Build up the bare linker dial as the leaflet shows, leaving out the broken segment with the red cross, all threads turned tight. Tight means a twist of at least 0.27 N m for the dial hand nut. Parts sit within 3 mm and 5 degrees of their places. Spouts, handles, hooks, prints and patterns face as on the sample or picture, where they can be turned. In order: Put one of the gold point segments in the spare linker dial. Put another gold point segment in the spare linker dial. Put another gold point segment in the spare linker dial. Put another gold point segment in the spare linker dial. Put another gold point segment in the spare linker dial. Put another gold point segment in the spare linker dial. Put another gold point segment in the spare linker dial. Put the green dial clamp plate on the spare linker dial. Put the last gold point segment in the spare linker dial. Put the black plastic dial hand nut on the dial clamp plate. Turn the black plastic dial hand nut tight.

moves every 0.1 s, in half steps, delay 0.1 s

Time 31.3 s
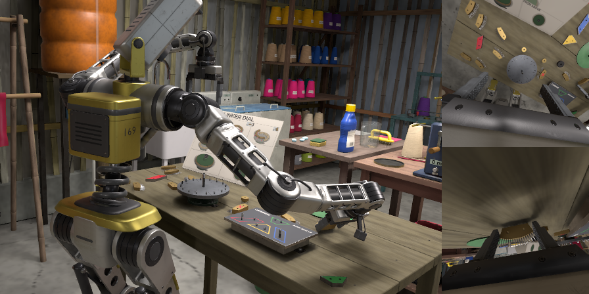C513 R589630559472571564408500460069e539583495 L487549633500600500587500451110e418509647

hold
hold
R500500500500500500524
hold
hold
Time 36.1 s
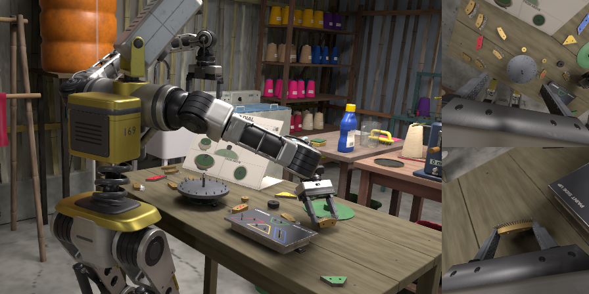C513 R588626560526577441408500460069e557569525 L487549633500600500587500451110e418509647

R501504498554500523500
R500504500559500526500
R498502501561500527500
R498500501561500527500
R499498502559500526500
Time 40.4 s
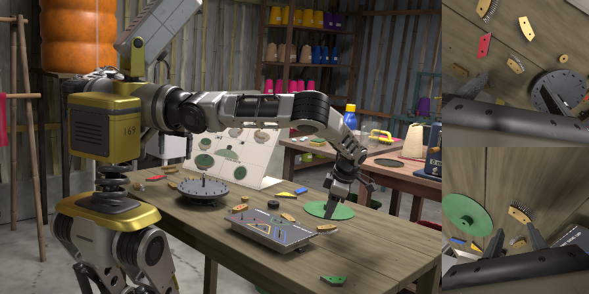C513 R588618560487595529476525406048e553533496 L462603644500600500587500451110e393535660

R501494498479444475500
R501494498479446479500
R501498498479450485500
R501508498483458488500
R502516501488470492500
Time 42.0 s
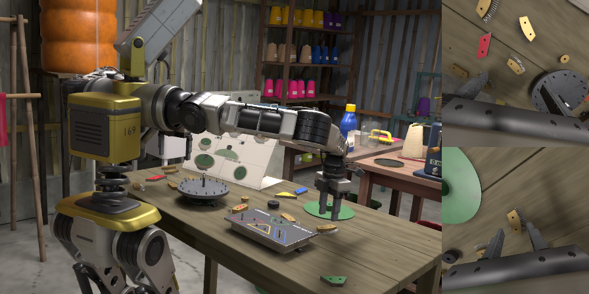C513 R589622559500600500540500408048e555544500 L462603644500600500587500451110e393536660

R500530500
R500534500
R500532500
R500524500
R500514500
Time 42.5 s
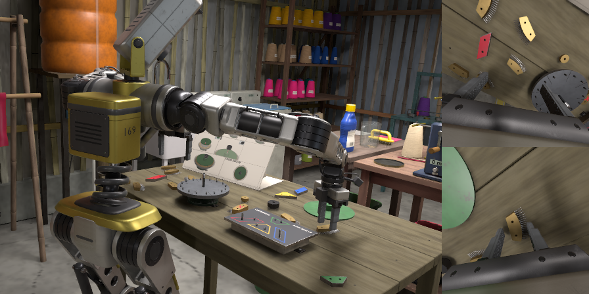C513 R589630559500600500540500408048e556548501 L462603644500600500587500451110e393536660

hold
hold
hold
R500500500500500500460
R500500500500500500460
R500500500500500500460
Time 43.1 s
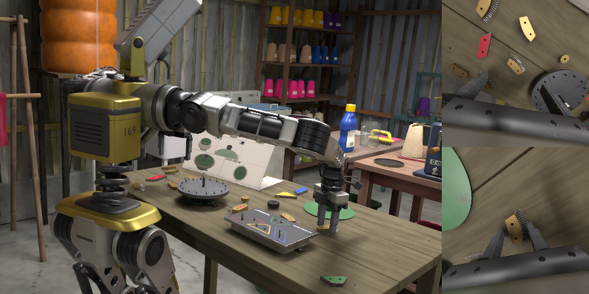C513 R589632559500600500540500408042e556550501 L462603644500600500587500451110e393536660

R500500500500500500490
R500500500500500500490
R500500500500500500490
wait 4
R500496500
R499490502
R495476503
R488464505
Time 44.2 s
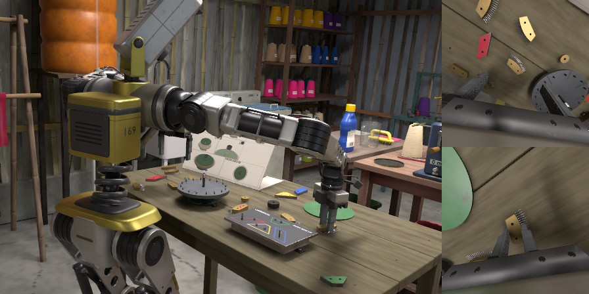C513 R588631560500600500540500408025e556549501 L462603644500600500587500451110e393536660

R469454513500496500500
R447452523500494500500
R422460535500492500500
R405468544500490500500
R393474549500488500500
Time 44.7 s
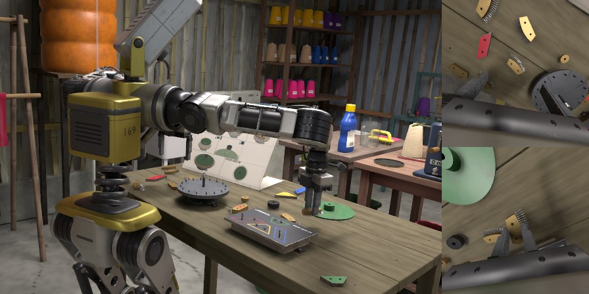C513 R574620566500600500544500410025e555543500 L462603644500600500587500451110e393536660

R387478549499488502500
R386478551499488502500
R386478551500486500500e508576550
R386478551500486500500e506578569
R386480551500488500500e499586585
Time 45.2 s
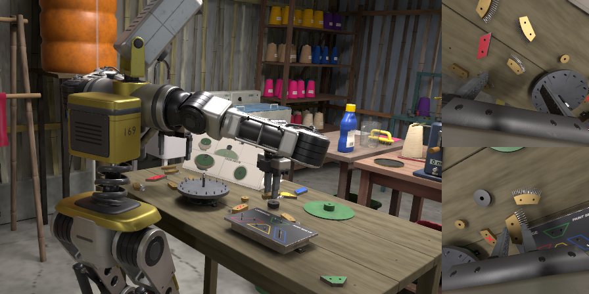C513 R543613580501600500555499417025e557557507 L462603644500600500587500451110e393536660

R386480551499488502500e494578603
R388480551501488502500e494544613
R395484547502488501500e497514612
R408492541500490500500e495496603
R432504529499492502500e494492575
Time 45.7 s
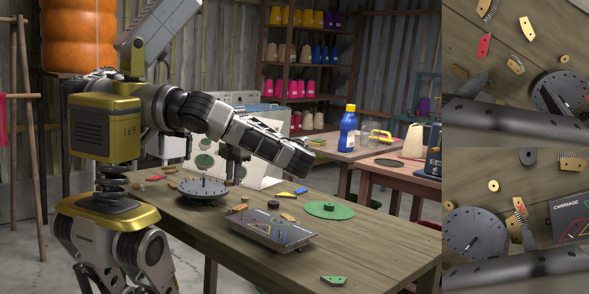C513 R513609594501600500564500423025e556572535 L462603644500600500587500451110e393536660

R454516519499494502500e494494546
R476522509e498496520 L500500500
R493520504e501496504
R499514502
R500506500
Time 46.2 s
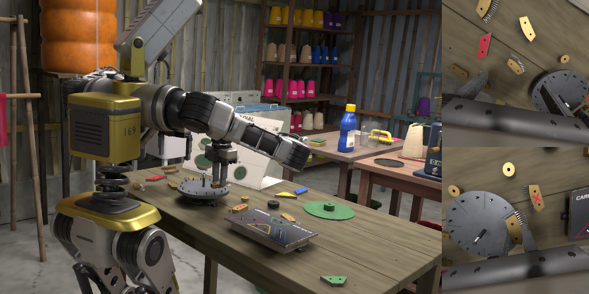C513 R505613597500600500567500426025e555571547 L462603644500600500587500451110e393536660

hold
R500500500
R500500500
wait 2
R500500500
R498504499
R499510498
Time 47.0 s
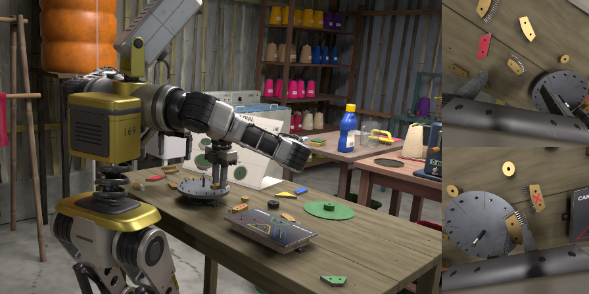C513 R505614597500600500567500426025e555571547 L462603644500600500587500451110e393536660

R500514500
R500516500
R500516500
R500510500
R500506500
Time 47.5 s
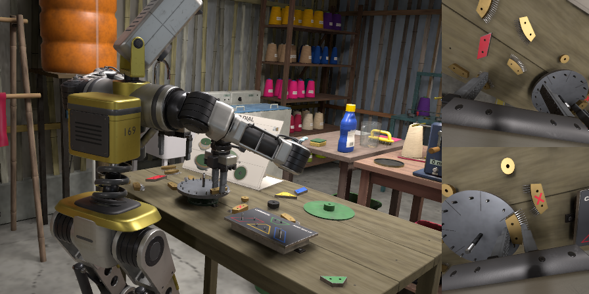C513 R505619597500600500567500426025e554573546 L462603644500600500587500451110e393536660

hold
hold
R500500500500500500517
hold
hold
hold
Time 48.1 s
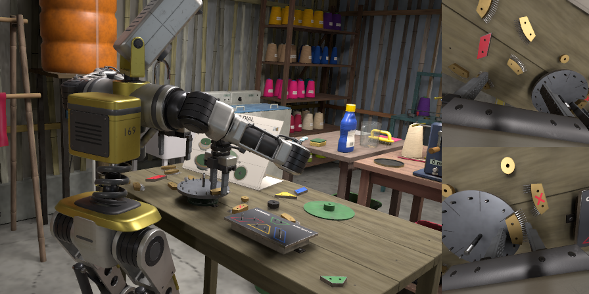C513 R505619597500600500567500426042e554573546 L462603644500600500587500451110e393536660

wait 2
R500496500 L494502498500496500460
R501488498 L486506498500490500460
R505474497 L468512494500478500460
R516462495 L449518490500466500476
R538458486 L429526487500452500500
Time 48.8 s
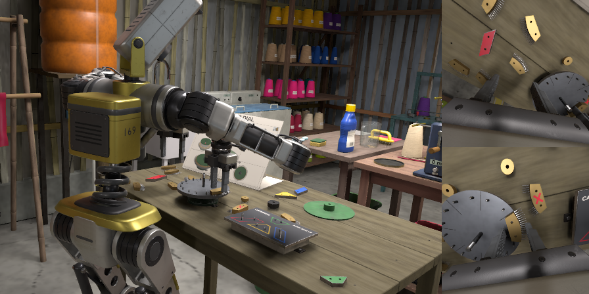C513 R505616597500600500567500426042e555572546 L458604643500600500591500459064e389536660

R563460478 L417532485500440500500
R588472466 L411534483500438500500e421512484
R607482460 L415536482500440500500
R616486456 L429536485500450500500
R616488456 L445538489499462502500
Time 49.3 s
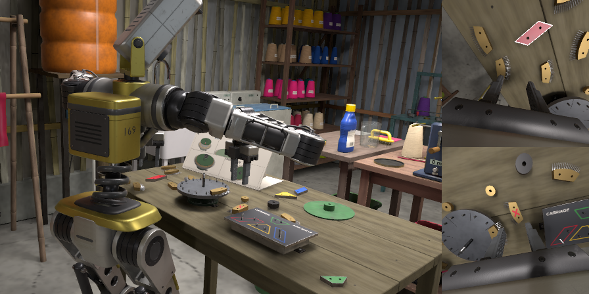C513 R524607590500600500567500425042e560560527 L437613639500600500599499511049e369540657

R616488456 L466536494499476502500
R613488459 L486530498500490500500
R597490465 L496520499500496500500
R573492472 L500510500
R540496485
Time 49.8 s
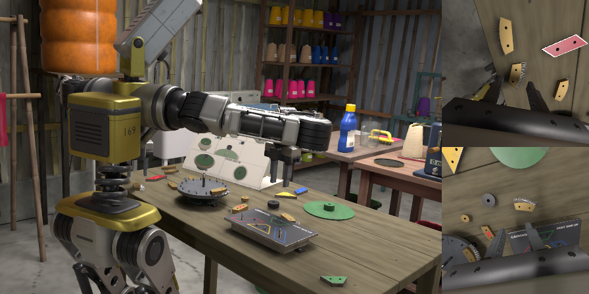C513 R555604578500600500567500425042e558547506 L428622637500600500595500531049e362545654

R512500495
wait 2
L500500500
R500500500
R507500498 L500506500
R511498497 L500512500
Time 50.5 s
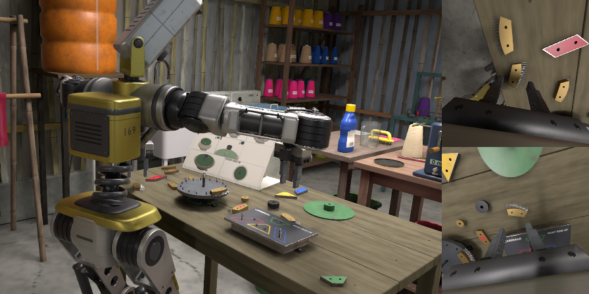C513 R560603576500600500567500426042e557546504 L428622638500600500595500531049e362545655

R507500496 L501522498
R502500499 L501530498
L500534500
L498532499
L500524500
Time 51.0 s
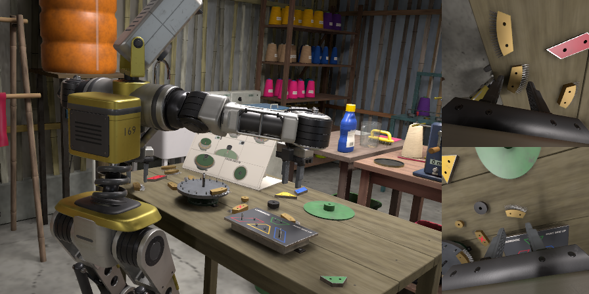C513 R561603576500600500567500426042e557545504 L428628637500600500595500531049e363548655

L500514500
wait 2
L500500500
hold
L500500500500500500460
L500500500500500500460
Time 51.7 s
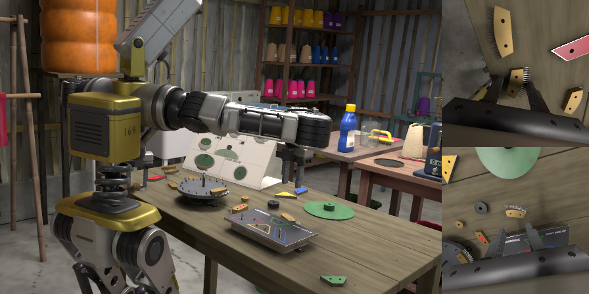C513 R561603576500600500567500426042e557545504 L428632637500600500595500531049e364550655

L500500500500500500464
hold
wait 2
R500500500500498500507 L500492500
R500502500500494500500 L502482501
R500506500500482500500 L508458500
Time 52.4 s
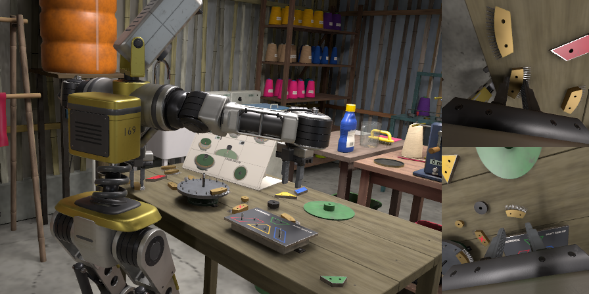C513 R561603576500600500568500426049e557545504 L428631637500600500595500531025e364550655

R500512500500470500500 L519434500e506466506
R500516500500456500500 L540420498e533458514
R500520500500446500500 L563416498e555460519
R502522501500440500500 L573420500e568464519
R500522500500436500500 L571430499e567466514
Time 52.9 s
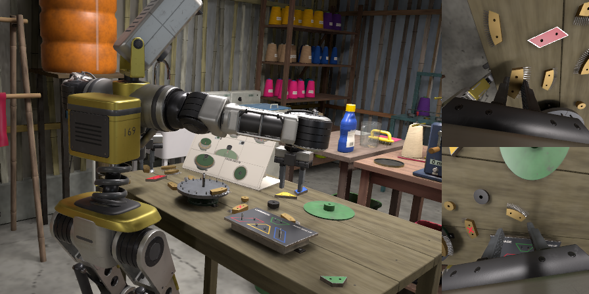C513 R561607576500600500590500457049e557546504 L439612637500600500595500531025e370541658

R500522500500434500500 L551452499e548474508
R501524498500436500500 L526476497
R500524500502438501500 L511490499
R498528499502444501500
R500530500500456500500
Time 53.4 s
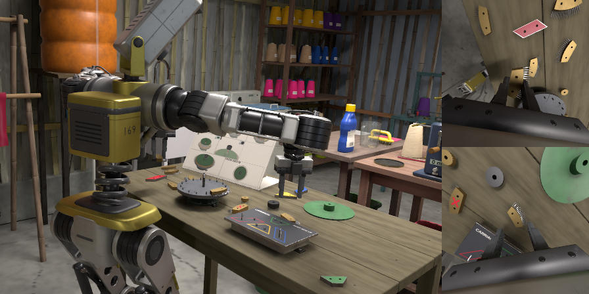C513 R561614576500600500599500516049e557547504 L448603637500600500595500531025e381536660

R500530500500468500500
R500528500500480500500
R500524500
R500516500500498500500
R500508500
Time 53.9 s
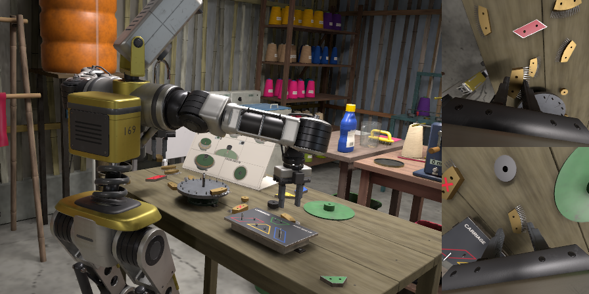C513 R561621576500600500593500537049e557549506 L448603637500600500595500531025e381536660

hold
hold
hold
R501504498
R501512498
R502522501
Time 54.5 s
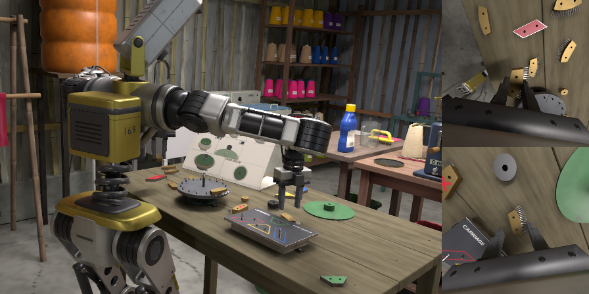C513 R561623575500600500593500537049e557550506 L448603637500600500595500531025e381536660

R501530502
R500534500
R500532500
R500524500
R500514500
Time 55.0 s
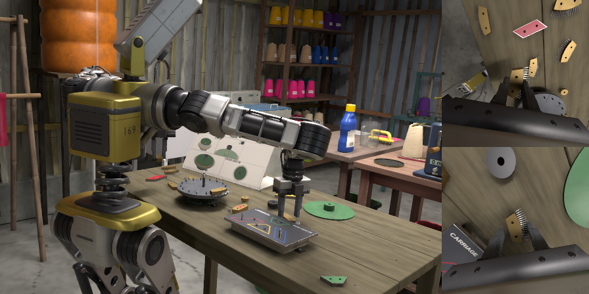C513 R562631576500600500593500537049e558552507 L448603637500600500595500531025e381536660

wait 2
R500500500
hold
R500500500500502500460
R500500500500502500460
R500500500500500500470
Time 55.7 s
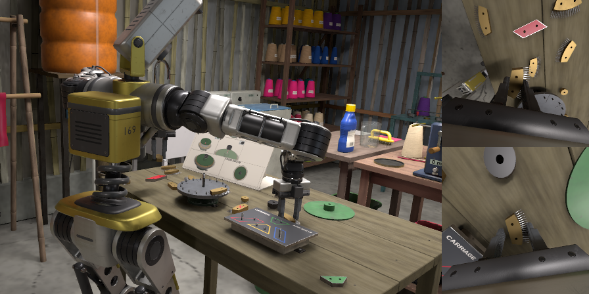C513 R562632576500600500593500536030e558553508 L448603637500600500595500531025e381536660

hold
hold
hold
R500494500 L509500499
R498486499 L520500498500496500500
R498466501 L545500491500490500500
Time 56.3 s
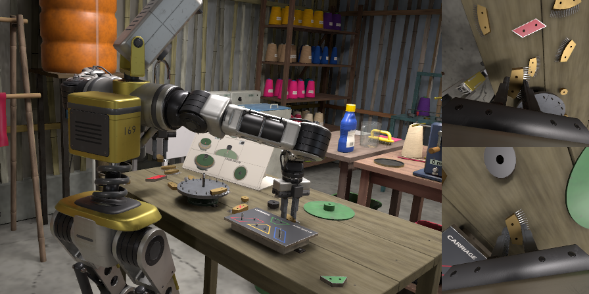C513 R562631576500600500593500536025e558553508 L450603636500600500595500531025e382536660

R493444502 L573502487500486500500
R484422505 L600504481500480500500
R474406511 L616506477501476498500
R467410511 L620506476501474498500e623506475
R470424510 L622506477501474498500e617504465
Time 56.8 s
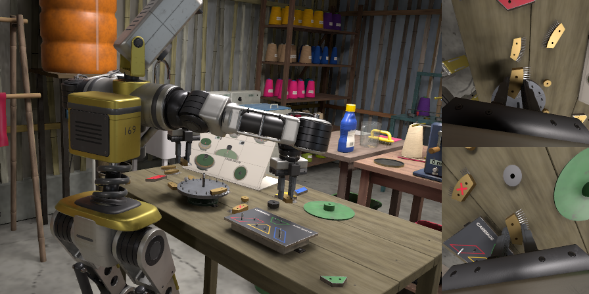C513 R558615577500600500593500536025e557548506 L471605632499600500589500545025e405538659

R479452506500500500500 L622506477501476498500
R489476503 L614508476501476498500
R495490503 L591516482501480498500
L564524488501486498500
L535530496
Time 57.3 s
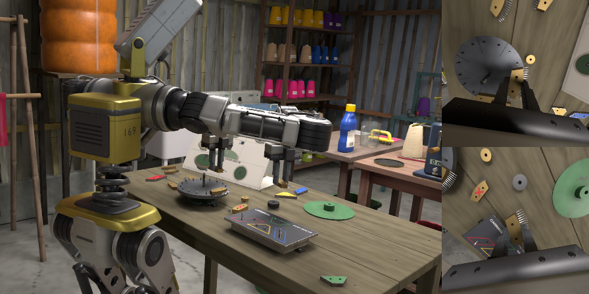C513 R553603578500600500593500536025e558548506 L503608626500600500576500565025e434541647

L513528500
L502520501
L500510500
L500502500
hold
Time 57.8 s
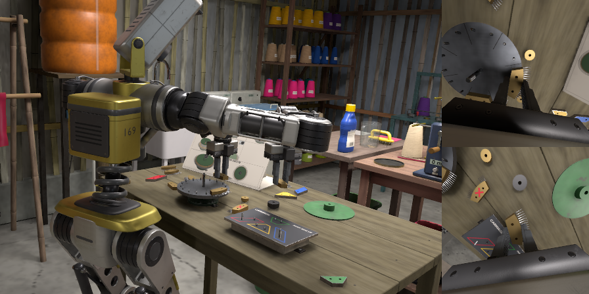C513 R553603579500600500593500536025e558548507 L506614625500600500575500566025e438545644

hold
L500500500500498500500
L500504500
L500510500
L500514500
L500516500500498500500
L500516500
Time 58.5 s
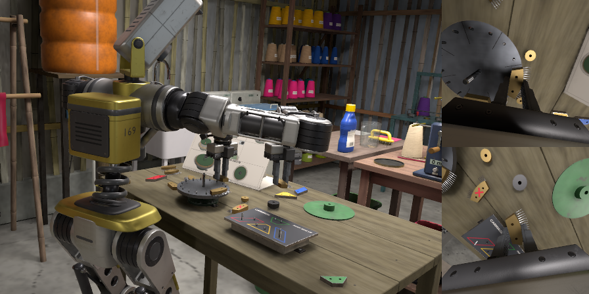C513 R553603579500600500593500536025e558548507 L506616625500600500575500567025e438546644

L500512500
L500506500
hold
hold
hold
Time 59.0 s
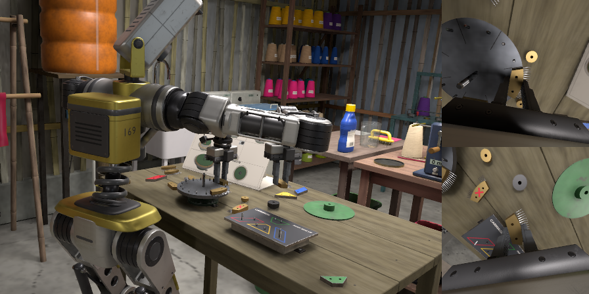C513 R553603579500600500593500536025e558548507 L506619625500600500574500567025e438548643

L500500500500500500517
hold
hold
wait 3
R495498503500502500500 L500496500
R487500509500504500500 L498490499
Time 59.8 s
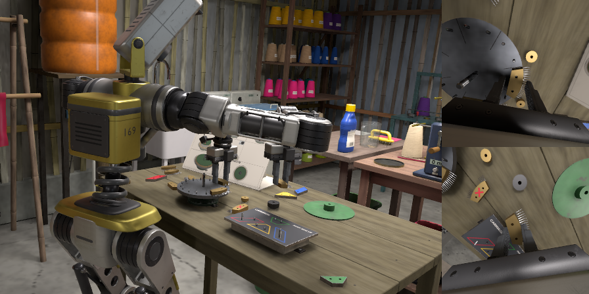C513 R553603579500600500593500536025e558548507 L506619625500600500574500567042e438548643

R470500522500508500500e508510530 L495478503
R450502539500514500500 L488468507
R430504556500520500500 L469460518
R412508567500524500500 L449458528
R404506573500528500500 L424466542
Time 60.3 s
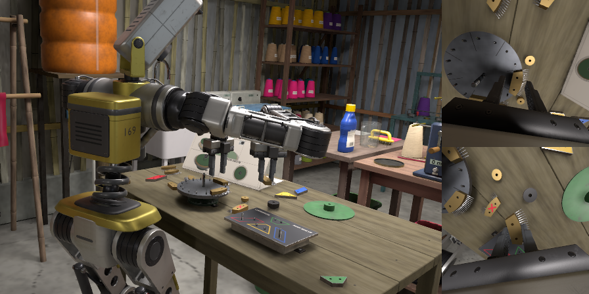C513 R540604589500600500597500524025e560554517 L501611628500600500574500567042e435544646

R402506574500528500500 L405478550
R405510571500526500500 L395484556
R415514564502524501500 L393486557
R437520548502520501500 L393486557
R457526531500514500500 L400488553
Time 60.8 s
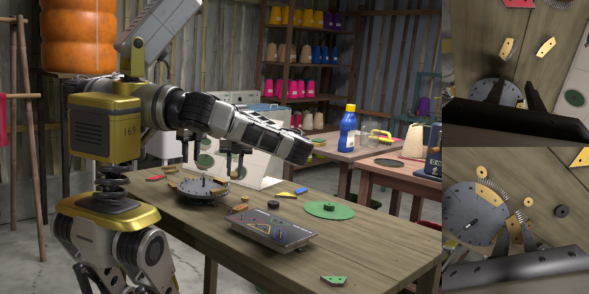C513 R515608608500600500600500500025e556567548 L475605642501600500574499567042e409538658

R476528516500506500500 L418492544
R491524508 L438494533
R499516502 L463496520
R500508500 L482498511
hold
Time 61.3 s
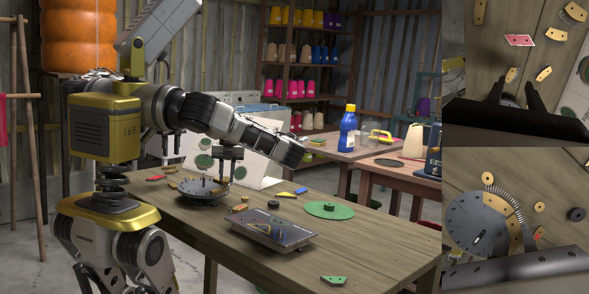C513 R511614611500600500600500495025e553571554 L457603652500600500574500567042e387537660

R502500499500502500500 L498500499
R501498498
R500498500 L500500500
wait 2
R500500500
R498504499
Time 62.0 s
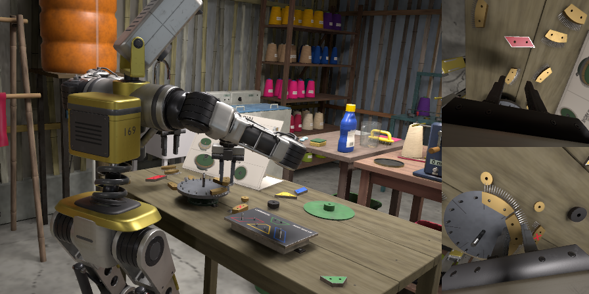C513 R511614611500600500600500494025e553572554 L457603652500600500574500567042e386537660

R498510499
R500514500
R500516500
R501518498
R501522498
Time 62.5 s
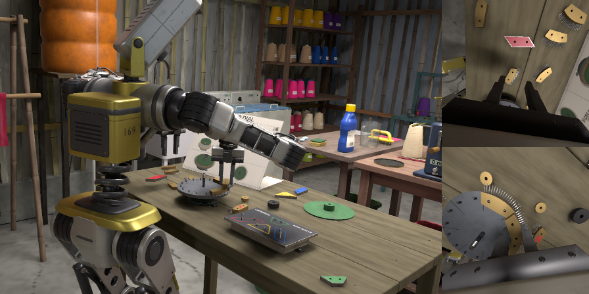C513 R511616611500600501600500495025e553572553 L457603652500600500574500567042e386537660

R501524498
hold
hold
R501514498
R501506498
R500504500
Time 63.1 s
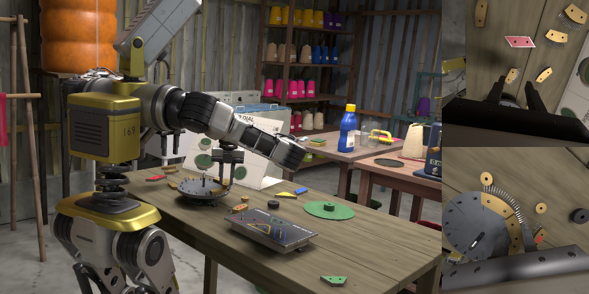C513 R511616611500600502600501495025e553573552 L457603652500600500574500567042e386537660

hold
R501504498
R502506494
hold
hold
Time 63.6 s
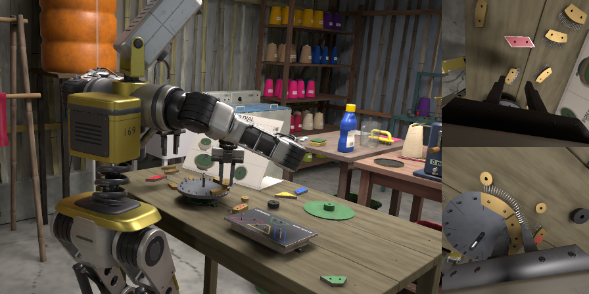C513 R511616611500600501600500495025e553573553 L457603652500600500574500567042e386537660

hold
R499504502
R501504504
hold
R502506499
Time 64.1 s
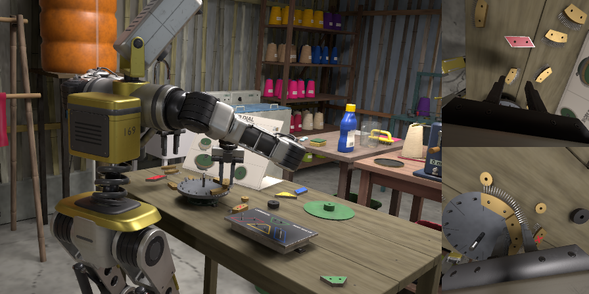C513 R511616612500600501600500495025e553573553 L457603652500600500574500567042e386537660

R502506494
R502506492
R500504492
R498504493
hold
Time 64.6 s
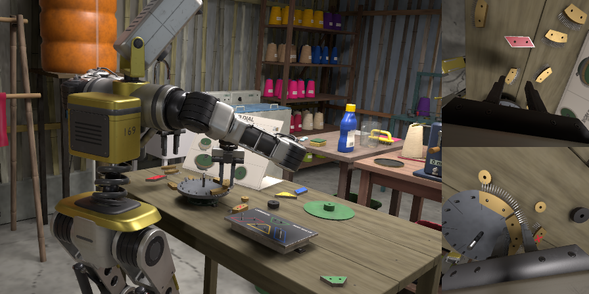C513 R511617611500600501600500495025e553573552 L457603652500600500574500567042e386537660

hold
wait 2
R498502499
R497502503
R498500506
R501500504
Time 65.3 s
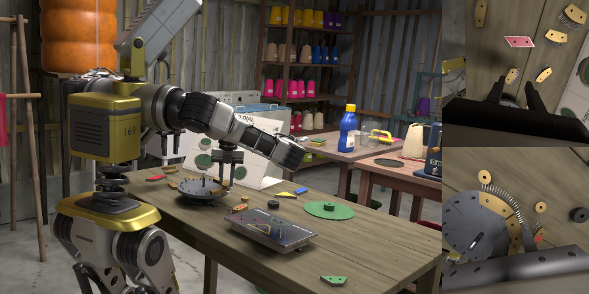C513 R511617611500600500600500494025e553573553 L457603652500600500574500567042e386537660

R504498501
R504498499
R503498497
hold
hold
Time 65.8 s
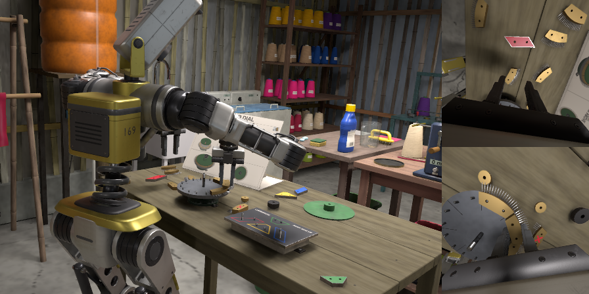C513 R511617611500600500600500494025e553573553 L457603652500600500574500567042e386537660

hold
R502500499
R502502499
R500508500
R500510500
R500508500
R500504500
hold
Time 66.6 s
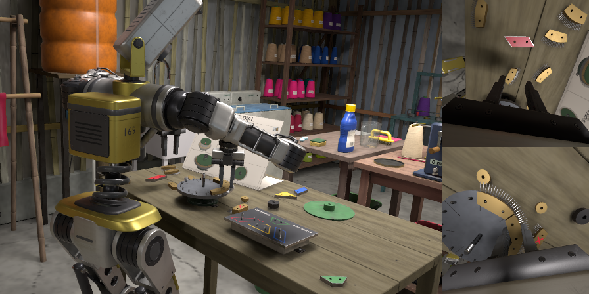C513 R511619611500600500600500494025e553573552 L457603652500600500574500567042e386537660

hold
R500502500500500500517
hold
hold
hold
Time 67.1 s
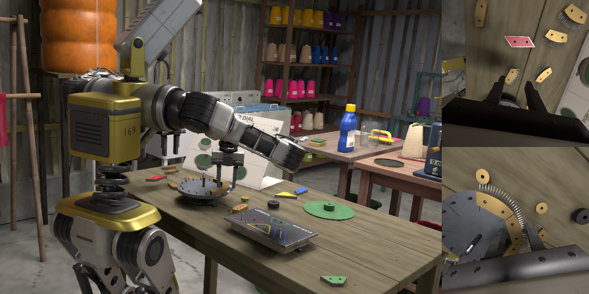C513 R511619611500600500600500494042e552573553 L457603652500600500574500567042e386537660

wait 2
R500496500 L503504497500504500507
R500488500 L505512491500508500500e508500500
R506472500 L510530482500518500500e516504501
R517460499e514474496 L516546474500526500500e527518502
R544458495 L518560470500530500500
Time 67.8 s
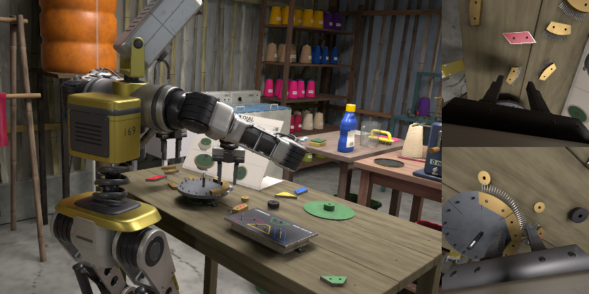C513 R512615611500600500600500494042e553572553 L459608649500600500580500560049e388538660

R571464493 L519562472500528500500
R597476492 L512552481500518500500
R616486492 L505536491500508500500
R624490490 L501522496
R616492490 L502510501
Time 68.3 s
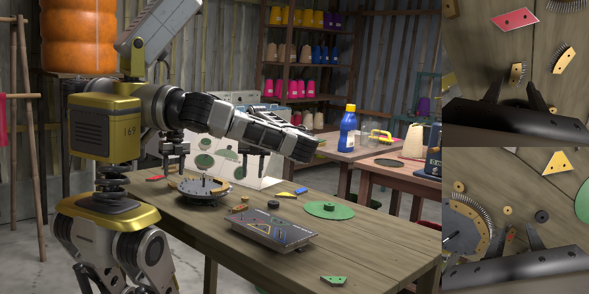C513 R537608609500600500600500494042e559564542 L462621644500600500589500545049e395545660

R571496493
R524498497
L498500499
hold
R508500500
